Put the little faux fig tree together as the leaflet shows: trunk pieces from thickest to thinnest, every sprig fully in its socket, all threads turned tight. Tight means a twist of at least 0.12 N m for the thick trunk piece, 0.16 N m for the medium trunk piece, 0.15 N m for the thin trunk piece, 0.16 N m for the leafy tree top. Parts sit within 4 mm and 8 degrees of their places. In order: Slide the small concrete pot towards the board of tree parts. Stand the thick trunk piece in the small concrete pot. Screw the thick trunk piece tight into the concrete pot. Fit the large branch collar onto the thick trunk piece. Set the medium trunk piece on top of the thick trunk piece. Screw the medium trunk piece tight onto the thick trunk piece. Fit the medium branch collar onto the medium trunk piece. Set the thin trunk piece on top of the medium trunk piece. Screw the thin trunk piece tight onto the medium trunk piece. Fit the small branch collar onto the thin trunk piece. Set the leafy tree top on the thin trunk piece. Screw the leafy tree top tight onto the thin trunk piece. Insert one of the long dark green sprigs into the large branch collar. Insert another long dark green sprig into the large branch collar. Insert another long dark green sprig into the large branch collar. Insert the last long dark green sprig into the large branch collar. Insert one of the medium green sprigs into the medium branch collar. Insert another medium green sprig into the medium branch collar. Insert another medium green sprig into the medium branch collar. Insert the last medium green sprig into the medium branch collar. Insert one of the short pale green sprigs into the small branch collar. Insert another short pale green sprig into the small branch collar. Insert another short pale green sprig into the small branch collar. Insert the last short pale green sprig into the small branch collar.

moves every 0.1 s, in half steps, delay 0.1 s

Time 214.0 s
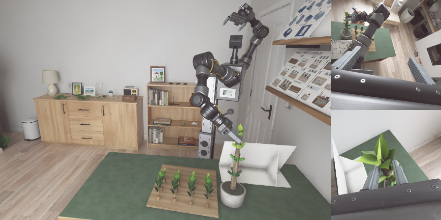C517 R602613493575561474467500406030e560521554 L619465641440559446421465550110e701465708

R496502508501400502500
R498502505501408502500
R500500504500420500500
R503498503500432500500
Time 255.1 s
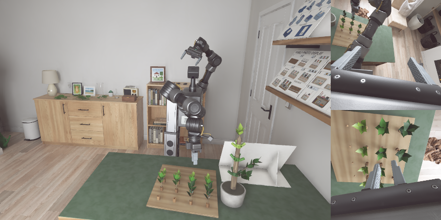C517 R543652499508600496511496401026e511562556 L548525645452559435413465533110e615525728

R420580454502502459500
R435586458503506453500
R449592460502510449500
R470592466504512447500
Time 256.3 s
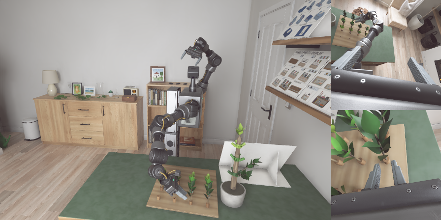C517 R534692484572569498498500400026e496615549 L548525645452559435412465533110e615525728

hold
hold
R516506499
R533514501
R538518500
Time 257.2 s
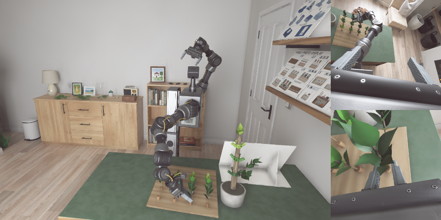C517 R541695483572569498497500400026e497617548 L548525645452559436412465533110e615525728

hold
R500500500502500500474
hold
hold
hold
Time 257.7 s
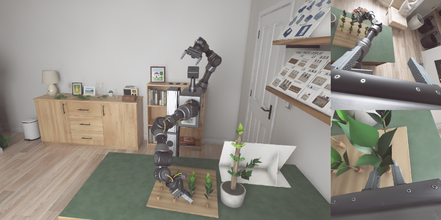C517 R542695484572569499498501400017e498617548 L547525645452559435412465533110e615525728

hold
hold
hold
hold
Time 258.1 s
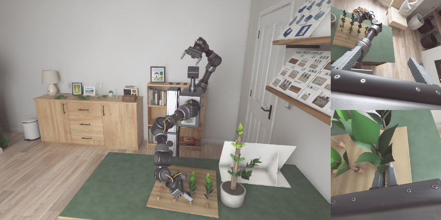C517 R542695484572569499498501400005e498617548 L547525645452559435412465533110e615525728

R500478502
R500454502
R503428504504508501500e478464514
R507416505510518500500
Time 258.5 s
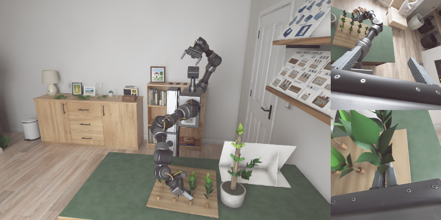C517 R542691483572569499497501400005e497614549 L547525645452559436412465533110e615525728

R520406513524538498500
R535406519534556495500
R550414522534566486500
R560428523529570477500
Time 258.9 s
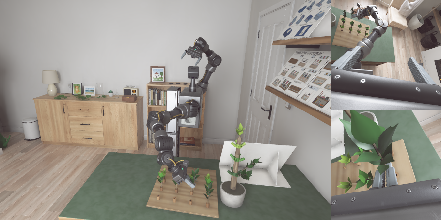C517 R546673486571570490472515405005e488609556 L547525645452559436412465533110e615525728

R570438521524572470500
R574444517519572467500
R577448512518570461500
R579452510518568459500e508582515
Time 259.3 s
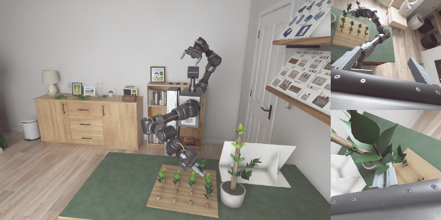C517 R559660490572560465436539434005e478624568 L547525645452559436412465533110e615525728

R580458508519562456500
R576466506519556456500
R565482504516542461500
R551496502511528470500
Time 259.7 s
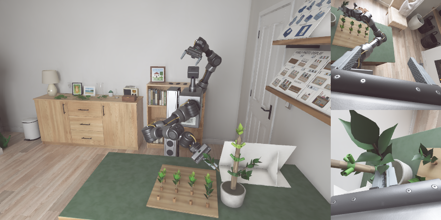C517 R575651491567545441430566472005e482638569 L547525645452559435412465533110e615525728

R529504502506514485500
hold
R500500502500500500500
hold
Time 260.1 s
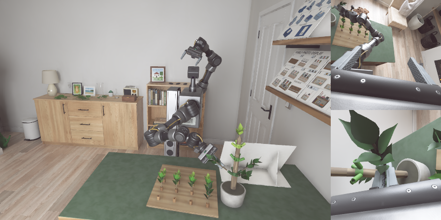C517 R582651492564540434437576484005e485643567 L548525645452559436412465533110e615525728

hold
R504504499
R508508501
R514512502
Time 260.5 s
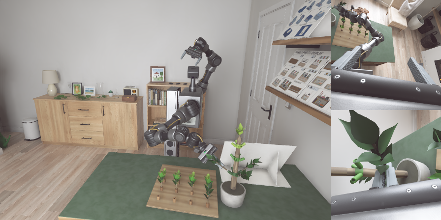C517 R582651492564540434437576484005e485643567 L547525645452559435412465533110e615525728

R516514501
R521516503e515518494
R523518502
R523518502
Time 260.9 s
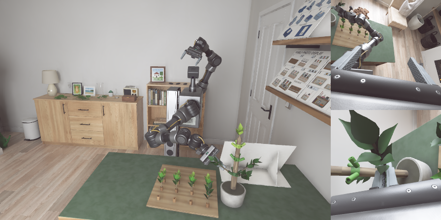C517 R585654492564539434437576484005e487645566 L547525645452559435412465533110e615525728

R519514503
R511508502
hold
hold
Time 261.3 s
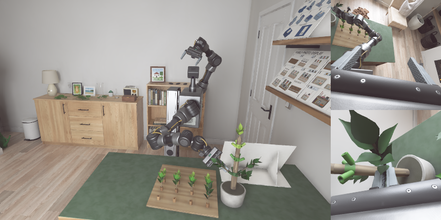C517 R589657492564539434437576484005e490647564 L547525645452559435412465533110e615525728

hold
R502502500502500500515
hold
R502502500500500500500
hold
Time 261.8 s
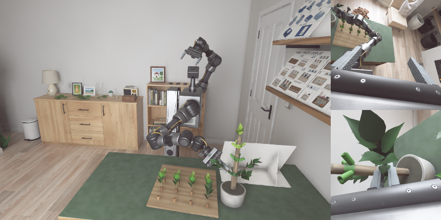C517 R589657493564540434437576485017e490647564 L547525645452559435412465533110e615525728

R496498503
R486490514
R474484528500498502506
R460482541499490508500
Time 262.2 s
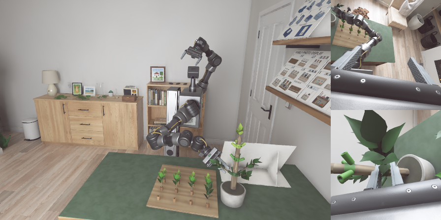C517 R588657493564539434437576485020e489647565 L548525645452559436412465533110e615525728

R451488548499480516500e453464536
R440504546498464529500e455452534
R434522533498450539500e459440525
R429538509495440543500e475432506
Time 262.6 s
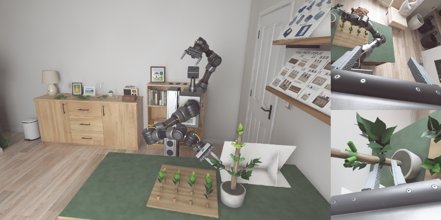C517 R579655502568546443432569475026e480640572 L547525645452559436412465533110e615525728

R423546484490438542500e488430490
R420550458484440537500e504432471
R420550440479442532500e517434457
R426552427475444524500
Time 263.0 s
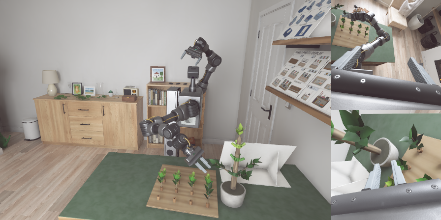C517 R563664500570564469433545441026e477626571 L547525645452559435412465533110e615525728

R435558421471444519500
R454568428466442514500
R474578439463438508500
R502578459466442505500
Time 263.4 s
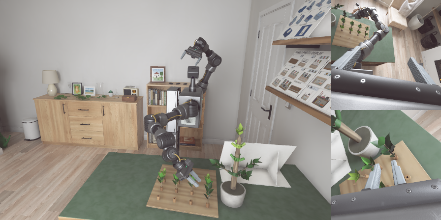C517 R550675485571569484459523412026e486615558 L547525645452559435412465533110e615525728

R525572478470448503500
R537552492480464503500
R536534498486478502500
R520516501494490501500
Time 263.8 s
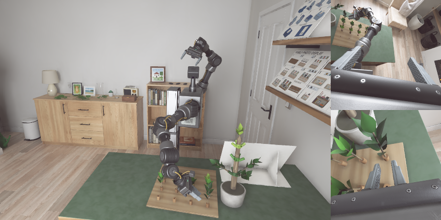C517 R553690479573568497493503400026e501616546 L548525645452559435412465533110e615525728

R506504501
hold
hold
hold
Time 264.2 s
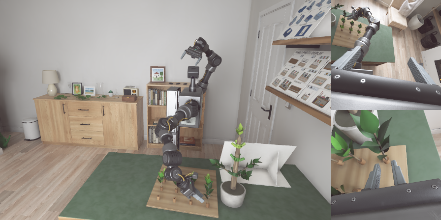C517 R556692479573568499498500400026e503617544 L547525645452559435412465533110e615525728

R518508501
R535514501
R538516500
R530514499
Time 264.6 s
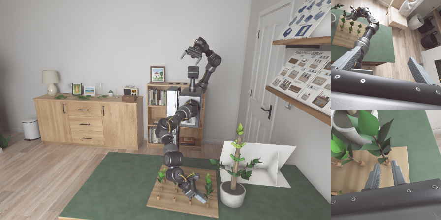C517 R559693479573569499498501400026e505618544 L547525645452559435412465533110e615525728

R520510501
R510504500498500500500
R502500502
hold
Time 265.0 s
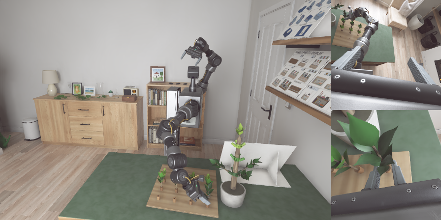C517 R564696479573569498498500400026e506620543 L547525645452559436412465533110e615525728

hold
R500500500500500500474
hold
hold
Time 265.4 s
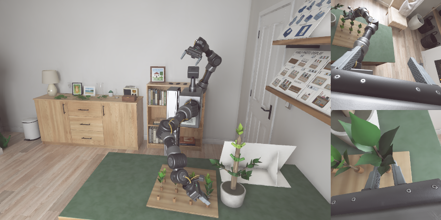C517 R564696479573569498497500400025e506620543 L547525645452559435412465533110e615525728

hold
hold
hold
hold
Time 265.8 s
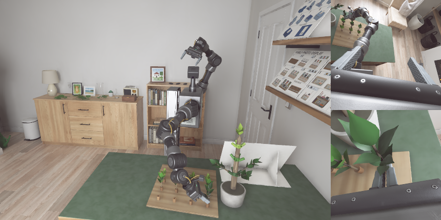C517 R564696479573569498497500400005e506620543 L547525645452559436412465533110e615525728

hold
R500478500
R498458500
R490440504496498501500e479472509
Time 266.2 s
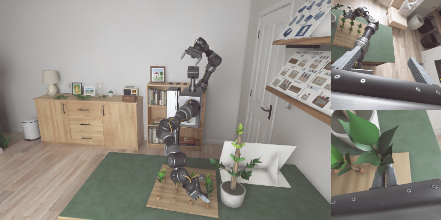C517 R564693479573569498497500400005e506619543 L547525645452559436412465533110e615525728

R479430507488494498500e465474524
R461422522472488490500e429474550
R448416543459480486500e404476574
R468414564451476485500e399480589
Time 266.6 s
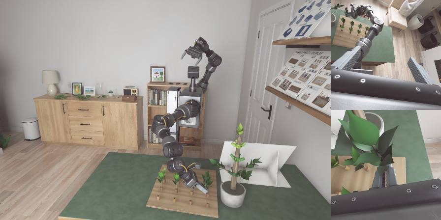C517 R558679482575566493503486401005e497613548 L548525645452559436413465533110e615525728

R500412577448474490500e409484589
R539418581453476495500
R565428577460478500500
R582440570464480506500
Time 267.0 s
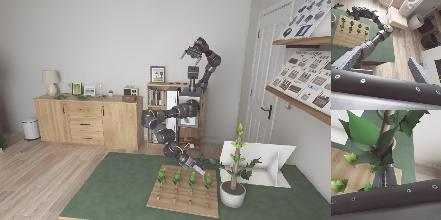C517 R560662497580558484517453413005e479610566 L547525646452559436412465533110e615525728

R591448565467484509500
R598458555470488513500e510480486
R603466550472490515500e529484465
R608478540474492514500
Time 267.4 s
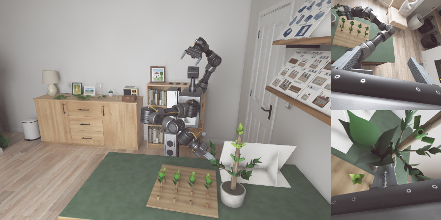C517 R579652510577560479530436429005e478605568 L547525645452559436412465533110e615525728

R599490527476494514500
R578504508480496511500
R552512494483498509500
R525510492490498504500
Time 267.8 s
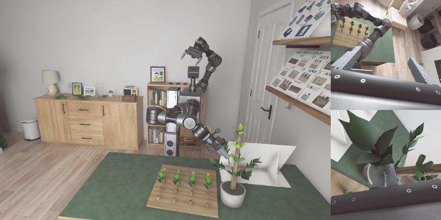C517 R597650514572563472539429441005e488601557 L548525645452559435412465533110e615525728

hold
R500500500500500500500
hold
R500500500
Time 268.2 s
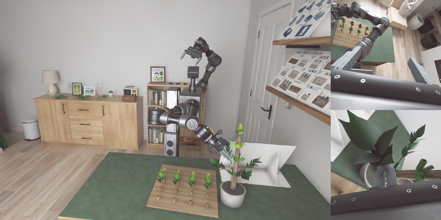C517 R599651513572563471540428443005e491601554 L547525645452559435412465533110e615525728

R500502498
R499504492
R498508488
R500510486
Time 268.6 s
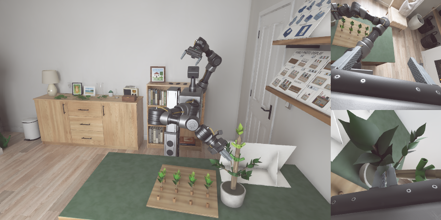C517 R599652512572563471540428443005e491601554 L547525645452559435412465533110e615525728

R501514484
R503518479
R502520477
R503516479
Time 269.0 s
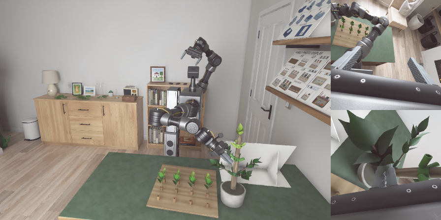C517 R599655508572563471540428443005e492602553 L547525645452559435412465533110e615525728

R500512486
hold
hold
hold
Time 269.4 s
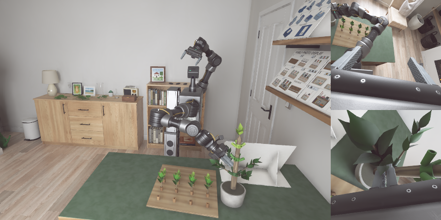C517 R599657506572563471540428443005e493603552 L547525646452559435412465533110e615525728

hold
R500502498498500500515
hold
hold
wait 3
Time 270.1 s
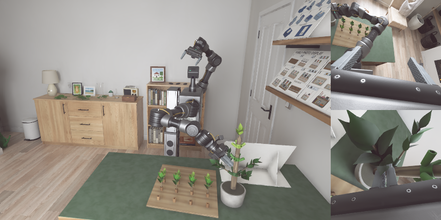C517 R599657506572563471540428444005e493603552 L547525646452559435412465533110e615525728

hold
hold
R493490505
R478478514
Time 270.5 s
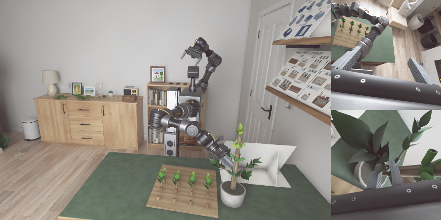C517 R599658505572563470540428444020e493603552 L547525645452559436412465533110e615525728

R456470517504502501506e469486531
R434468519511504504500e462484540
R409478514519506507500
R386494510528508510500
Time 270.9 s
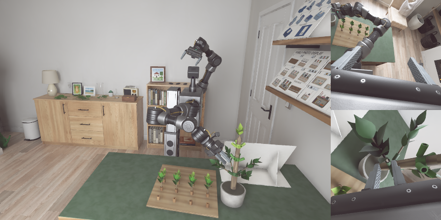C517 R591653508570565471541430441026e487601558 L548525645452559436413465533110e615525728

R369508505536510510500
R367516503538512510500
R366518501538512510500e480468538
R365518501538512508500e487468530
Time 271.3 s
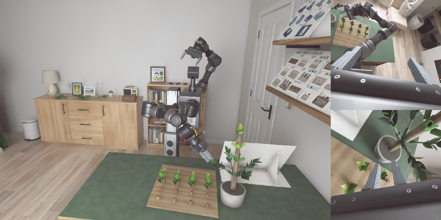C517 R567653510564575482540448425026e479594569 L547525645452559435412465533110e615525728

R365514501537514506500e497470519
R365514501537516504500e502468512
R369512503535516503500e508472501
R369514505533514501500
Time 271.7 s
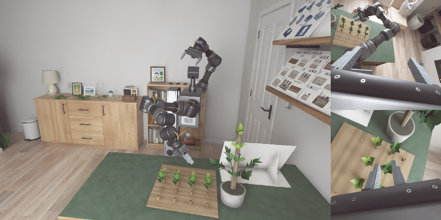C517 R539656510560580497533471410026e477588574 L547525645452559435412465533110e615525728

R371518504528516498500
R375522504526516496500e523480478
R375534504521518493500e522494474
R379546505517516491500e512518476
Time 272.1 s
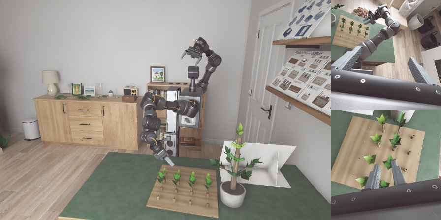C517 R513659511562578507522490403026e480583571 L547525645452559435412465533110e615525728

R394566507513516490500e497554480
R414588506509516491500
R448604502504514489500
R488606500503510491500
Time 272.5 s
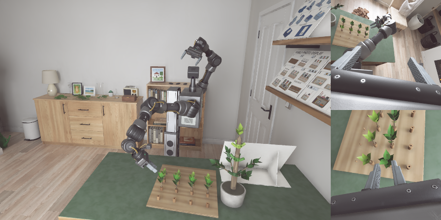C517 R490672512568573507511499401026e481593567 L547525645452559435412465533110e615525728

R518590499501508494500
R535562501
R531534503
R516512501
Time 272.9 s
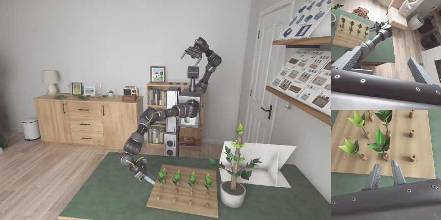C517 R491690512573569503505500400026e479608566 L547525645452559436412465533110e615525728

hold
hold
hold
R518508501
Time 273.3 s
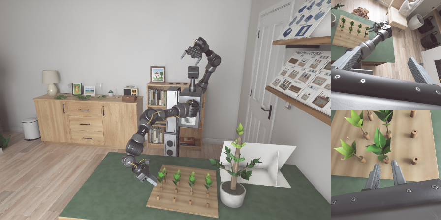C517 R493691512572569503505500400026e479608566 L547525645452559435412465533110e615525728

R535516503500502500500
R539518502
R531514501
R520510501
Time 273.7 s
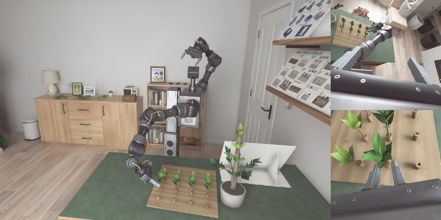C517 R499694512572569503504500400026e478609567 L547525645452559435412465533110e615525728

R510506500
hold
hold
R500498500500500500474
hold
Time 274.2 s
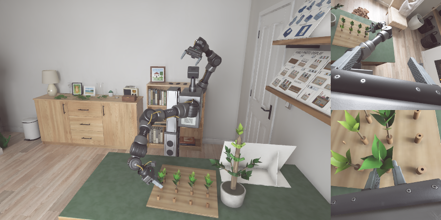C517 R501696512572569503504500400026e478610567 L547525645452559435412465533110e615525728

hold
hold
hold
hold
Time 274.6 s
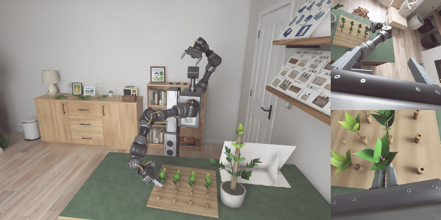C517 R501695512572569503504500400005e478609567 L547525645452559436412465533110e615525728

hold
hold
R500480502
R502458500
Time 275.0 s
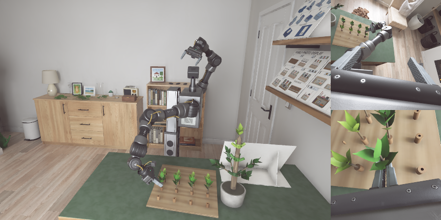C517 R501695512572569503504500400005e478610567 L547525645452559435412465533110e615525728

R505438495502504500500
R512428488506510499500
R527422467514518500500
R546418446518528499500
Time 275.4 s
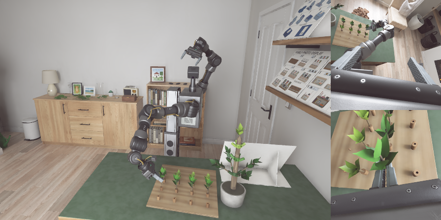C517 R503685511572569502501502400005e477602570 L547525645452559435412465533110e615525728

R564424429520534497500
R571428424521536495500
R577434425521538495500e522506472
R581436426520538497500
